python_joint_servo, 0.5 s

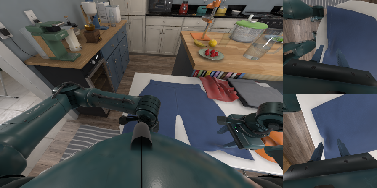R joints 54 102 -79 143 -106 70 -42, 231 -358 879, 1 -1 -100, 100 -6 1, 46. L joints 67 11 -89 122 69 -99 7, 254 -20 877, 0 0 -100, 98 -22 0, 42. Torso joints 390. Base. Head 0 49. Camera 107 0 1315, 66 0 -75, 0 -100 0
right.servo_j([0.940, 1.787, -1.377, 2.493, -1.857, 1.213, -0.732])
right.gripper.move(0.046)
left.servo_j([1.167, 0.186, -1.547, 2.124, 1.203, -1.733, 0.114])
left.gripper.move(0.042)
torso.move(0.390)
base.move(0.000, 0.000, 0.000)
head.move(0.001, 0.852)

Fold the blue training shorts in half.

right.servo_j([1.017, 1.373, -1.232, 2.328, -1.877, 1.473, -0.841])
left.servo_j([1.219, 0.282, -1.546, 2.170, 1.248, -1.700, -0.208])
